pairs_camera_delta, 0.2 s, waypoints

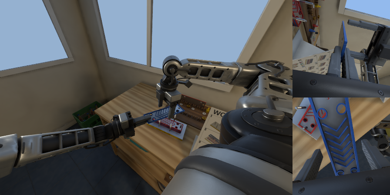R 89 60 463, 0 81 59, 41 54 -74, 76. L 8 96 445, 92 -23 32, 0 -81 -59, 5. Base. Camera 1329, 0 -81 -59

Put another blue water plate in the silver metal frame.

R: position x=-1 y=+5 z=+4 rotation rx=+0.0 ry=+0.4 rz=+0.3 | L: position x=+0 y=-1 z=-1 rotation rx=+0.2 ry=+0.1 rz=-0.1 grip=-5 | base forward=+0 left=+0 turn_left=+0.0
